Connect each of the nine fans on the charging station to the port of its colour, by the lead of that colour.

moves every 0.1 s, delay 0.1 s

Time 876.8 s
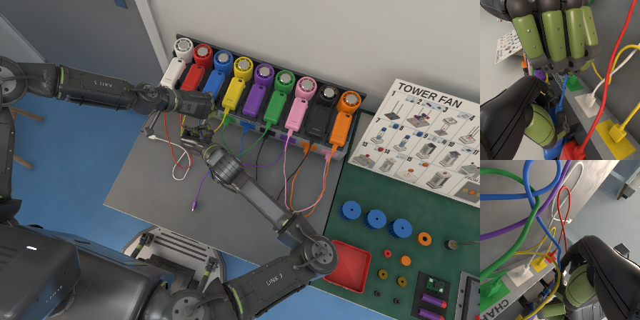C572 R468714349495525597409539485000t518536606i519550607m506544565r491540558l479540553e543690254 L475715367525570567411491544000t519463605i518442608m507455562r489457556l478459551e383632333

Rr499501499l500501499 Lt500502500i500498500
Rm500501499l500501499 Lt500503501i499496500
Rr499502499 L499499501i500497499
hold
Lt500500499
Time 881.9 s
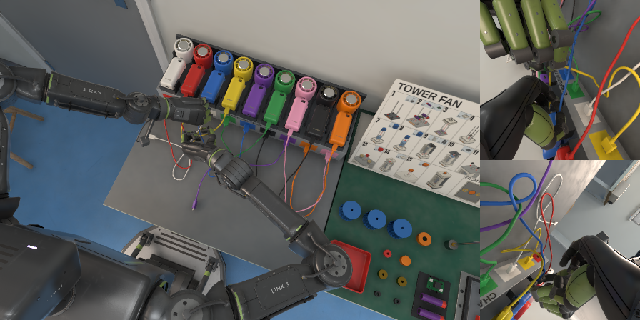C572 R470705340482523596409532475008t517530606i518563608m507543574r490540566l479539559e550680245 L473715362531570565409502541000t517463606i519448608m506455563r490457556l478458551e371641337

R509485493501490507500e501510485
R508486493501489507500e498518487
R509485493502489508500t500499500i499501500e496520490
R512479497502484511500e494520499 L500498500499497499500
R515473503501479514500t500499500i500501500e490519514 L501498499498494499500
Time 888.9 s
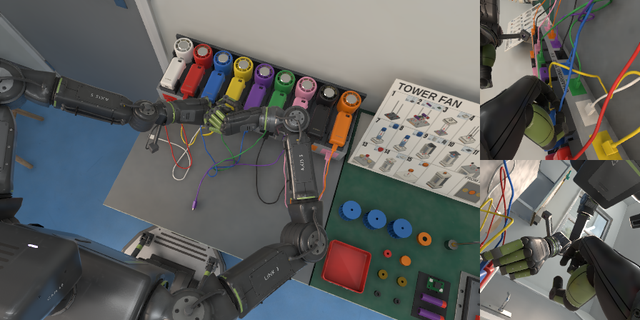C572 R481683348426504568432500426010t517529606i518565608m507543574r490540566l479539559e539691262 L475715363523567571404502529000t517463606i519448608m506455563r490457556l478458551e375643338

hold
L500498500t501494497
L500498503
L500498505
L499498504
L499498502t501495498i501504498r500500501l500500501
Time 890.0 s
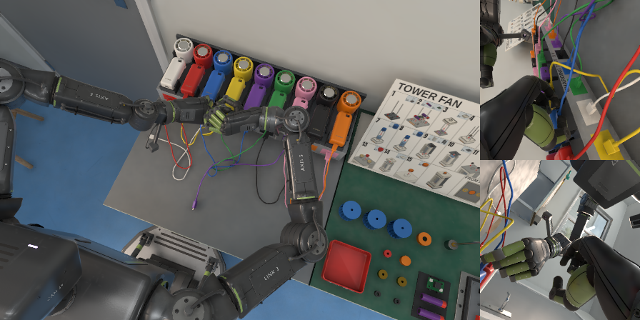C572 R481683348426505567433500425010t517529606i518565608m507543574r490540566l479539559e539690262 L475714363523567571404502529014t517473608i517434608m506455570r490459563l478460556e375643337

R497500480493490488500t500501500 L498496495t500501499m500501504r500500502l500500502
R496501474490486484500t500505499i500496499m500500498r500500498l500500499 L495491489r500500502
R495502471489484481500t500501500i500499500m499500500r500499500l500500501 L492485483r500500502l500500502
R495503471489483479500t501503499i501497499m500500499r500500499l500500499 L489481480
R494505472490482479500t500499500i500499500m500500501r500500501l500500501 L483478480498500501500t500498499i500501499l501501501e489474491
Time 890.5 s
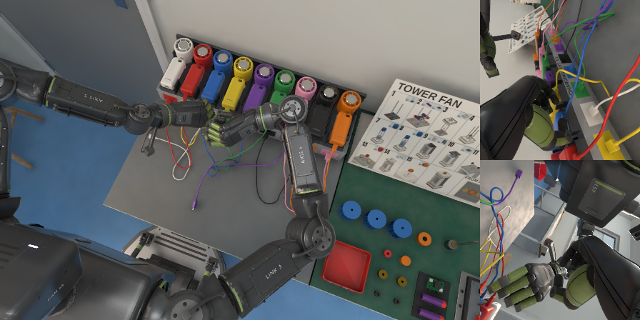C572 R479686333418539542456504410006t518532606i518562607m506543573r490540565l479539559e540680266 L472709357523567571404502529015t517474607i517432608m506456574r490459566l478460559e371638336

R493507475492482478500t500502499i500496499m500500499r500500499l500500499 L473474485496499502500t500495498i501505498m500500498r500500499l501501499
R492508478495482478500t500499500i500499500m500500501r500500501l500500501 L465473491495498502500t500499500i500501500m500500501r500501500l500501501
R491510480498481478500t500499501i500501501e490479518 L458475495493496502500t500496499i500504499m500500499r500500499l500500499
R490512482500481478500t500499501e491472516 L454480497490492503500t500501501i500500501m500500501r500500501l500500501
R490513484501481479500e490466515 L453485497487488503500t500497499i500504499m500500499r500500499l500499499e466478477
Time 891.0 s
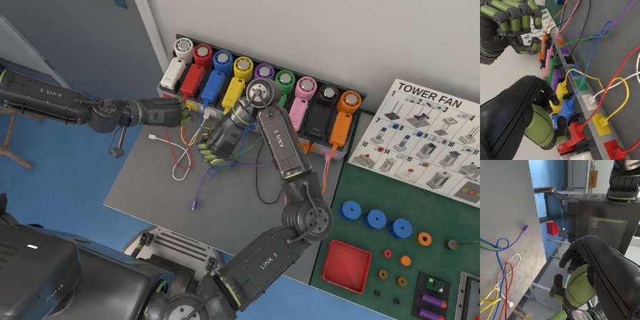C572 R476693320433574511492508401005t518532606i518562608m506543574r490540566l478539560e536668274 L452696352515576564402501522009t517470606i518435607m506457573r490460565l479461559e356620326

R491515485501481479500e487464516 L453490496485485502500t500501500i500501500m500500501r500500501l500500501e461493482
R490515486502481479500e483464516 L455495495485483502500t500501501i500500501e461505487
R490515486502480479500e479463516 L462497495487485502500e466513491
R490516485502480479500e474462517 L472499496489488501500e473515495
R491517485503481479500e470463516 L483499497493492501500e484511498
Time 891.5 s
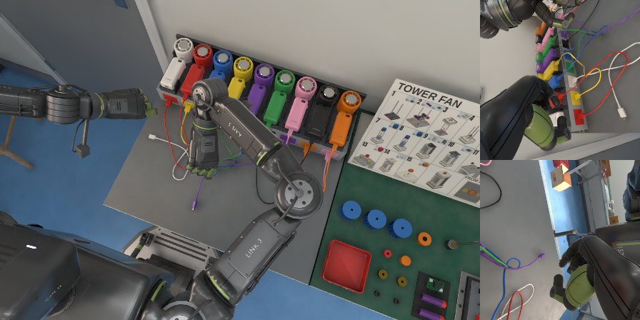C572 R472703312467594495532506406005t518532606i518562608m506543574r490540566l478539560e526648283 L430694349499590544400501495010t517471607i518435608m506457574r490460566l478461559e336623319

R492520485505481479500e467470516 L493499498
R493524487506480481500e469484516
R493527489508480483500
R494526492509482486500
R495522494507486490500
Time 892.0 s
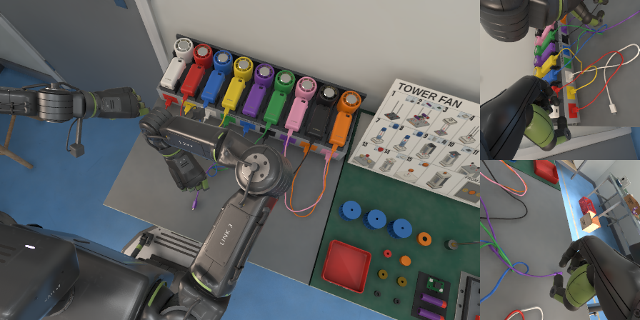C572 R470717306502600503566501425005t518532606i518562608m506543574r490540566l478539560e510640291 L428694349497591542400500492010t517471607i518435608m506457574r490460566l478461559e334624319

R497514495505491494500 L500499499
hold
R501500499
R501499499500500500500
hold
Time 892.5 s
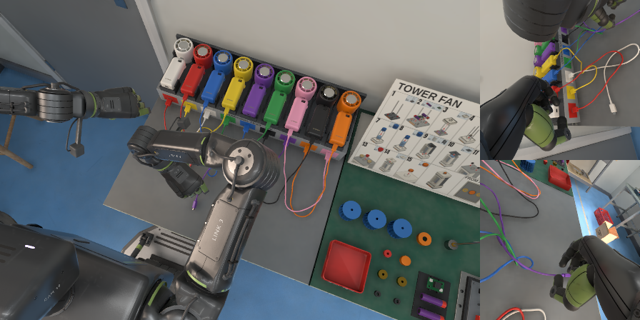C572 R469721306507599507572500430005t518532606i518562608m506543574r490540566l478539560e506640293 L428694349497591542400500492010t517471607i518435608m506457574r490460566l478461559e334624319

hold
hold
R502499498 L502498499
hold
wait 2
R502509499
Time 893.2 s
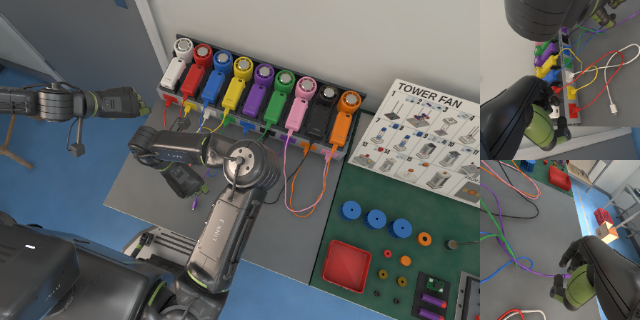C572 R469721305507599507572500430005t518532606i518562608m506543574r490540566l478539560e507640293 L428694349497591542400500492010t517471607i518435608m506457574r490460566l478461559e334624319

R503518498
R503522498
R502521499
R502518499
R501513499
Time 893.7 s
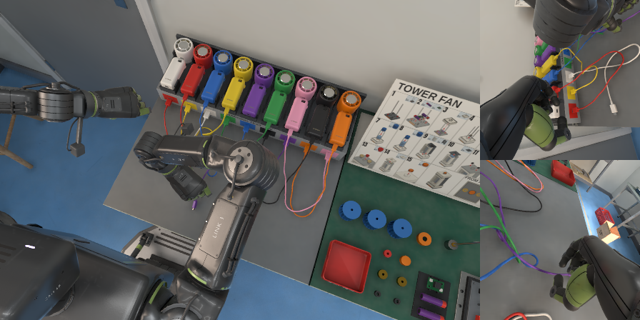C572 R470731305507599507572500430005t518532606i518562608m506543574r490540566l478539560e506647295 L428694349497591542400500492010t517471607i518435608m506457574r490460566l478461559e334624319

R500507498
hold
hold
R501499499t500505500i500495500
hold
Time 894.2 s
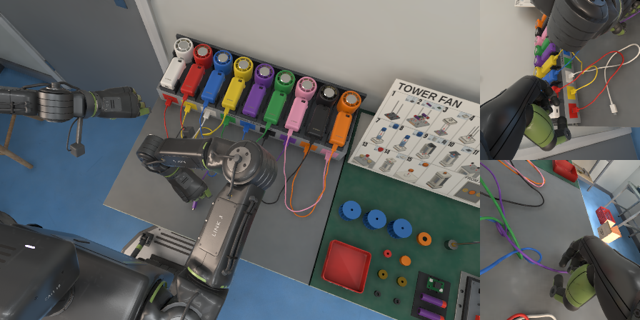C572 R470734305507599507572500430004t518533606i518561608m506543574r490540566l478539560e506649295 L428694349497591542400500492010t517471607i518435608m506457574r490460566l478461559e334624319

Ri501495500
Ri501495500
Rt500501500i501495500
Rt500501500i501495499
Rt500503500i501495499
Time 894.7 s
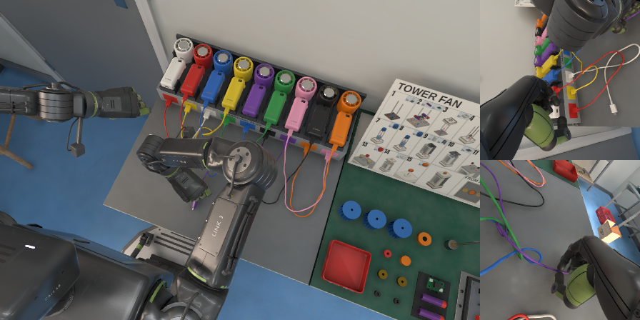C572 R470734305507599507572500430000t518537607i519553608m506543574r490540566l478539560e506649295 L428694349497591542400500492010t517471607i518435608m506457574r490460566l478461559e334624319

Rt499504500i500495499
Rt500504500i500495498
Rt500501499i500498498
Rt500505497i501495496m500500499r500500499l501500499
Rt501508495i502492494m500500497r500500497l501500497
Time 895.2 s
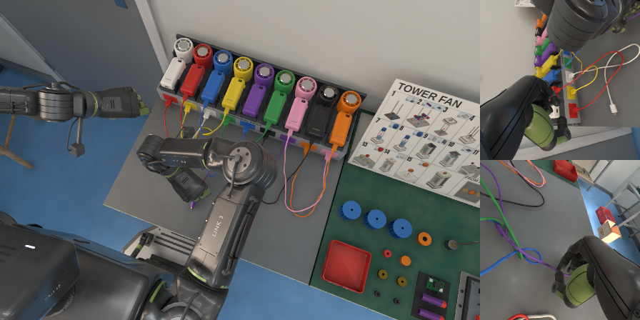C572 R470734305507599507572500430000t518538607i519552609m506543574r490540566l479539560e506649295 L428694349497591542400500492010t517471607i518435608m506457574r490460566l478461559e334624319

R500498499t501510495i502490494
R501493498t501509495m500500497r500500497l501500497
R501487498m500500497r500500497l501500498
R501484497m500500497l500500498
R501484497m500500497r500500497l500500498
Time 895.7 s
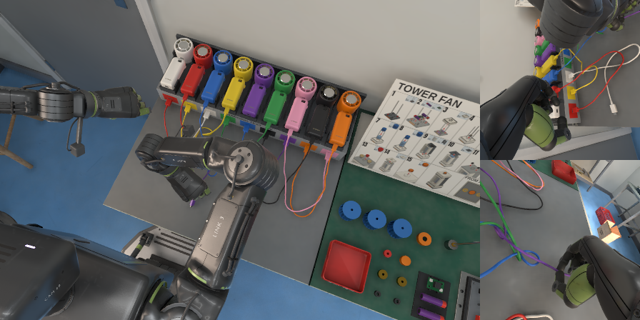C572 R471729305507599507572500430000t518539606i520550607m506543569r490540561l479539555e507646294 L428694349497591542400500492010t517471607i518435608m506457574r490460566l478461559e334624319

R501485497m500500497l500500498
R501487497m500500497r500501497l500501498
R501492498m500500497l500501498
Rr500501498l500501498
Rm500501498r500501498
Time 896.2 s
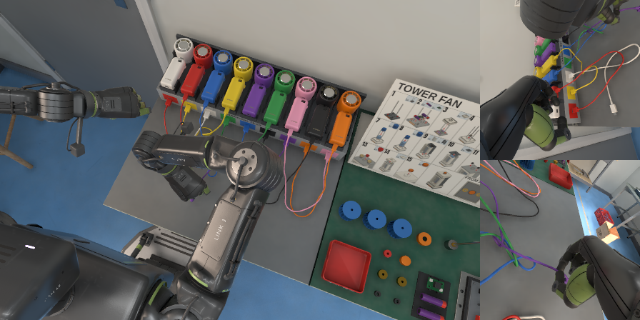C572 R471724304507599507572500430000t518539606i520550607m506543564r490541558l478541552e508642293 L428694349497591542400500492010t517471607i518435608m506457574r490460566l478461559e334624319

Rl500501499
Rm500501499r500501499l500501499
R500498499499502501500m500501499r499502499
R501494498498508503500
R502489498497515506500
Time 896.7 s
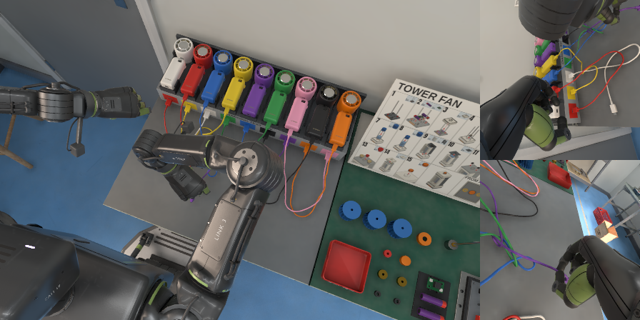C572 R471723304506600505568500426000t518539606i520550607m506545563r490543556l478542551e509643292 L428694349497591542400500492010t517471607i518435608m506457574r490460566l478461559e334624319

R503485497496521508500e519497489
R504484496495525510500e523498486
R504484496495526512500
R505485497495526513500
R507488497497525514500
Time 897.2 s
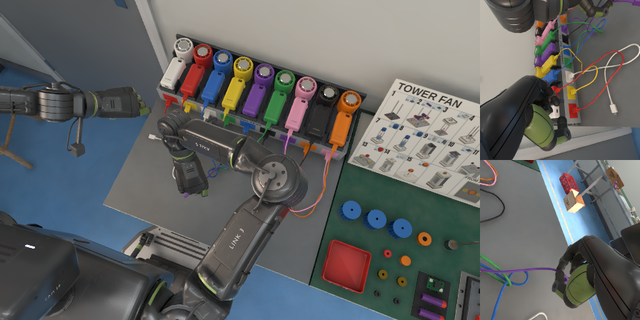C572 R472716302489599498533502406000t518539606i520550607m506545562r490543556l478542551e520642286 L428694349497591542400500492010t517471607i518435608m506457574r490460566l478461559e334624319

R508491497499524515500 L503499495499499500500
R508493496501524516500 L511499488495496499500e509503507
R508494496502524517500 L520500480491494499500e518503512
R509494496501524517500 L528501473489491498500
R509495496501523517500 L535502470488490498500
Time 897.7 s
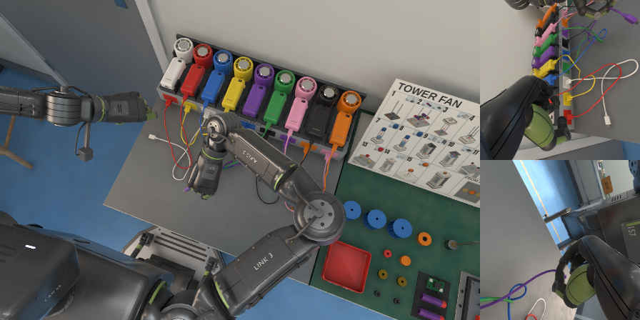C572 R475711302459590511480503402000t518539606i520550607m506545562r490543556l478542551e542649265 L436694341495595531402501483010t517471607i518435608m506457574r490460566l478461559e342624323

R508496497502523517500 L538506472489491498500
R507497498503523517500 L539510478491493498500e546496512
R507497499503523517500 L539512483494494498500
R508498500503523517500 L538513486496495498500
R508499501503523517500 L538514488496496498500
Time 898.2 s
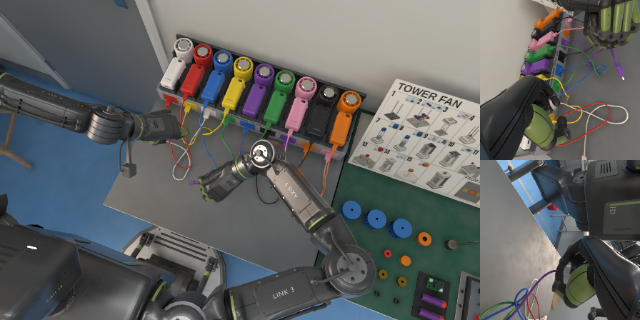C572 R479709302443573538440494420000t518539606i520550607m506545562r490543556l478542551e553658242 L457701329495599515405500469010t517471607i518435608m506457574r490460566l478461560e367623329

R507499502503523517500 L537514489497496498500e543509505
R506499502503523516500 L535515488497496498500e542510502
R505500502503521515500 L530515488497497499500
R503500501503516512500 L519514487499498499500
R502499501502511508500 L509511489500499499500
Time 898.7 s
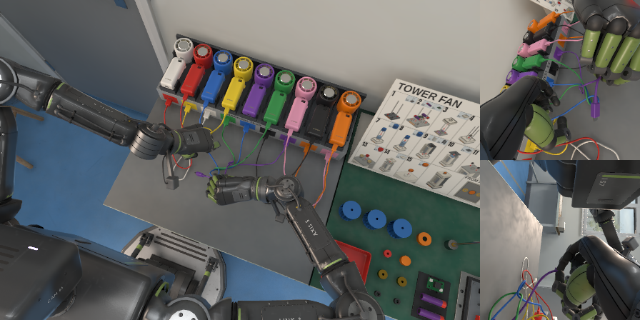C572 R483709305445554564418476449000t518539606i520550607m506545562r490543556l478542551e555665223 L475709322495599510407499463010t517471607i518435608m506457574r490460566l478461560e388629331

L502506494
hold
hold
L499499499
hold
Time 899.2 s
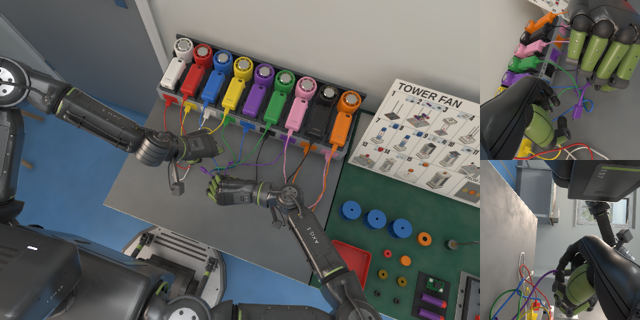C572 R483709305446552567416474452000t518539606i520550607m506545562r490543556l478542551e555666221 L476711321496599510407500463010t517471607i518435608m506457574r490460566l478461560e389630331

hold
R497499499 L498499499
hold
hold
R498498500
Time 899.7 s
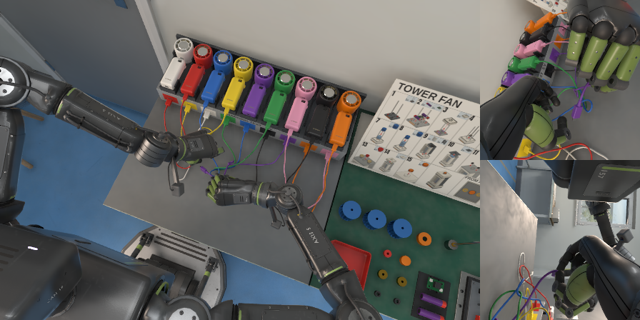C572 R483709305446552567416474452000t518539606i520550607m506545562r490543556l478542551e555666221 L476711320496599510407500463010t517471607i518435608m506457574r490460566l478461560e389630331

hold
hold
R500498499497502504500 L500492497504497498500
R500497499493505509500 L501484495509494496500
R501496499489507513500 L503479493513492495500
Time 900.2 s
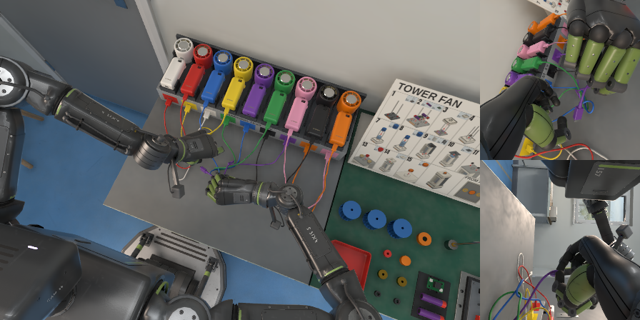C572 R483708305445551566416466457000t518539606i520550607m506545562r490543556l478542551e555666220 L477708320498599516409505459010t517471607i518435608m506457574r490460566l478461560e391628330

R501496499486508516500 L503477492515491495500
R501496499484508517500 L503480492513492496500e520483483
R501495499484509518500 L502485495510494497500
R501496499485509518500e500500495 L500491498
R501496499486509519500 L499496499501499499500
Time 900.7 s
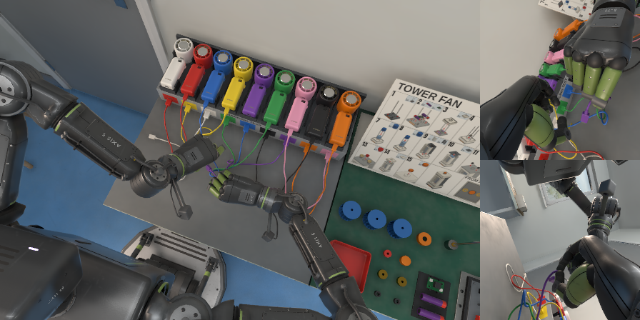C572 R484706304438551560429431485000t518539606i520550607m506545562r489543556l478542551e555668218 L479699318501594535415520451010t517471607i518435608m506457574r490460566l478461560e398621323

R501496500488509520500
R500497499488509520500
R500497499489509520500
R500497499490508519500
R500498499492507514500
